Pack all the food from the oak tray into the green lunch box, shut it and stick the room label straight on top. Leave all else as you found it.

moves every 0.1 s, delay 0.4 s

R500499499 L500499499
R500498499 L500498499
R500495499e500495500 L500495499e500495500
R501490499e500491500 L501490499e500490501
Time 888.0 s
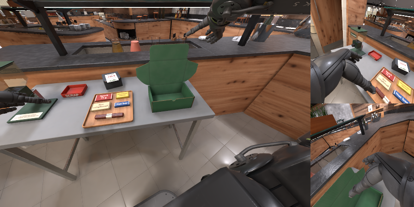C543 R541518367458557571589510544081t513490603i518589604m503590605r489590602l476588586e596498277 L412548309522564573597497474081t513510603i518411604m503411605r489410602l476412586e381521210 E475543

R501484499e500484500 L501484499e500484501
R501479499e500479501 L501479499e500479501
R500473499e500474500 L500473499e500475500
R500468499e499472500 L500468499e500472500
R500466498e499471500 L500466499e501471500
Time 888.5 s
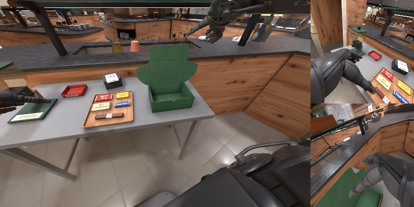C543 R541518367458557571589510544081t513490603i518589604m503590605r489590602l476588586e596497277 L412548309522564573597497474081t513510603i518411604m503411605r489410602l476412586e382520210 E475543

R500467498e499471500 L500467499e501470500
R501469499e499471500 L501469499e500471500
R501470499e499471500 L501470499e500471500
R501472499e500472500 L501472499e500472500
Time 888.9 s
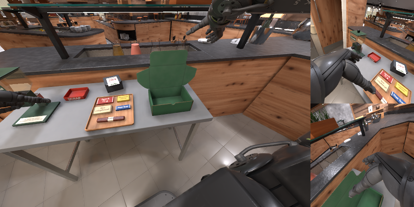C543 R541518367458557571589510544081t513490603i518589604m503590605r489590602l476588586e596498277 L412548309522564573597497474081t513510603i518411604m503411605r489410602l476412586e382521210 E475543

R500472499e500472500 L500472499e500472500
R500473499e500472501 L500473499e500473500
R500473499e500472501 L500473499e500473500
R500472499e500472500 L500472499e500472500
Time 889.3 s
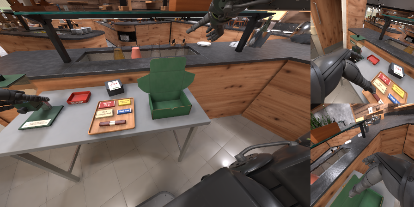C543 R542517367458557571589510544081t513490603i518589604m503590605r489590602l476588586e595498277 L413546309522564573597497474081t513510603i518411604m503411605r489410602l476412586e382520210 E475543

R501472499e500472500 L500472499e500472500
R501472498e500472500 L501472499e500472500
R501471498e500472500 L501471499e500472501
R500471498e500472501 L501472499e500472501
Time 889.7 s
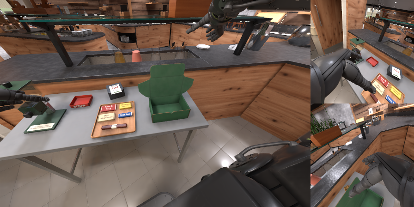C543 R541517367458557571589510544081t513490603i518589604m503590605r489590602l476588586e595496277 L412547309522564573597497474081t513510603i518411604m503411605r489410602l476412586e382519210 E475543

R500470499e499471501 L500470499e500472500
R500472499e500472501 L500472498e500472500
R501472499e500472501 L500471498e500472500
R501472499e500472500 L501472498e500472500
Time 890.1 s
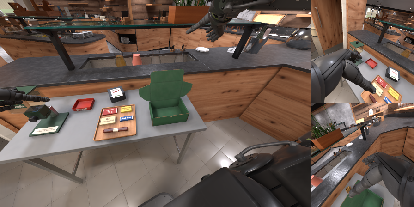C543 R542517367458557571589510544081t513490603i518589604m503590605r489590602l476588586e595496277 L413547309522564573597497474081t513510603i518411604m503411605r489410602l476412586e382519210 E475543

R501471499e500472500 L501471499e500472501
R500472499e499472500 L501472499e500472501
R500473499e500472501 L500473499e500473501
R500472499e500472501 L500472499e500472500
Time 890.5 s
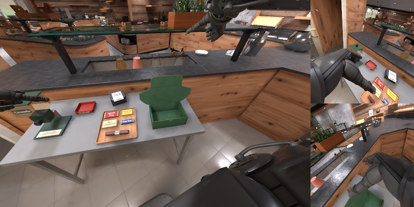C543 R542517367458557571589510544081t513490603i518589604m503590605r489590602l476588586e596497277 L412547309522564573597497474081t513510603i518411604m503411605r489410602l476412586e382519210 E475543

R500471498e500472500 L500472499e500472500
R501472498e500472500 L500472499e500473501
R501473498e500472500 L501473499e500473501
R501475499e500473501 L501475499e499473501
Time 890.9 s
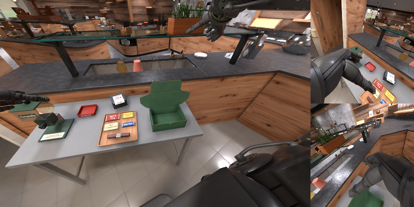C543 R541517367458557571589510544081t513490603i518589604m503590605r489590602l476588586e595498277 L413547309522564573597497474081t513510603i518411604m503411605r489410602l476412586e382520210 E475543

R500479499e501474502 L501479499e499475501
R500484499e501480502 L500484499e499481501
L500490498e500488500
hold
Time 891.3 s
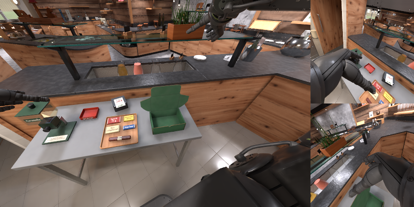C543 R542517367458557571589510544081t513490603i518589604m503590605r489590602l476588586e596497277 L412547309522564573597497474081t513510603i518411604m503411605r489410602l476412586e382519210 E475543

hold
hold
hold
B501499499
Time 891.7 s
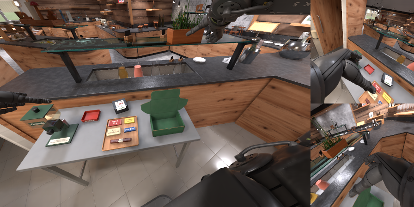C543 R541519367458557571589510544081t513490603i518589604m503590605r489590602l476588586e596498277 L412549309522564573597497474081t513510603i518411604m503411605r489410602l476412586e381521210 E475543

B506492491
R501499499 B514480479
B522468467
B528458458
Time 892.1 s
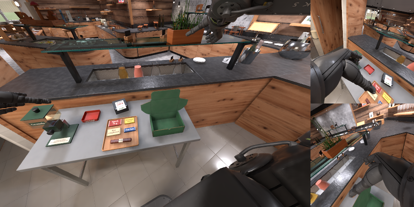C543 R541519367458557571589510544081t513490603i518589604m503590605r489590602l476588586e596498277 L412548309522564573597497474081t513510603i518411604m503411605r489410602l476412586e382521210 E475543

B532452452
B534450450
B532453452
B528458458
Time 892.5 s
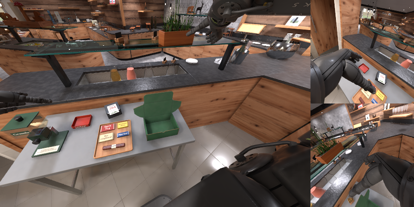C543 R542518368458557571589510544081t513490603i518589604m503590605r489590602l476588586e598499279 L413548310522564574597497474081t513510603i518411604m503411605r489410602l476412586e384520213 E475543

B522467467
B514479478
B506491490
hold
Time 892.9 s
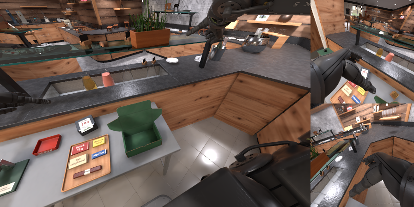C543 R541519367458557571589511544081t513490603i518589604m503590605r489590602l476588586e593498274 L412548308522565573597497474081t513510603i518411604m503411605r489410602l476412586e380520203 E475543

hold
hold
hold
hold
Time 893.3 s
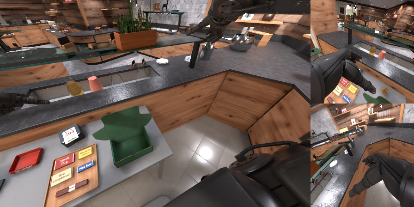C543 R541519366458557571589511544081t513490603i518589604m503590605r489590602l476588586e594498275 L412548308521565573597497474081t513510603i518411604m503411605r489410602l476412586e380521207 E475543

hold
hold
hold
L499499497
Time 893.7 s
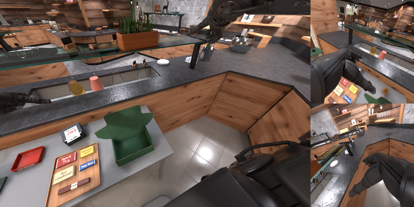C543 R542518367458557571589510544081t513490603i518589604m503590605r489590602l476588586e596498277 L412548309522564573597497474081t513510603i518411604m503411605r489410602l476412586e382521210 E475543

hold
hold
hold
hold
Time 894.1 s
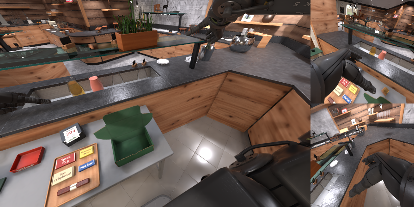C543 R542518367458557571589510544081t513490603i518589604m503590605r489590602l476588586e596498277 L413548309522564573597497474081t513510603i518411604m503411605r489410602l476412586e382521210 E475543

E508503
E532510
E565520
E597529
